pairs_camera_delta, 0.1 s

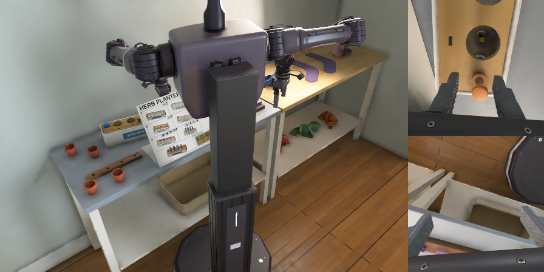R 370 -178 1545, 4 81 59, -48 53 -70, 110. L -214 -164 1690, 4 81 59, -40 -53 75, 42. Base. Camera 985, -4 -80 -59

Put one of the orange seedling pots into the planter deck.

R: position x=+0 y=+0 z=+0 rotation rx=+0.1 ry=+0.1 rz=-0.1 | L: position x=-38 y=+21 z=-31 rotation rx=-0.1 ry=+0.0 rz=-0.1 grip=+32 | base forward=+0 left=+0 turn_left=+0.0
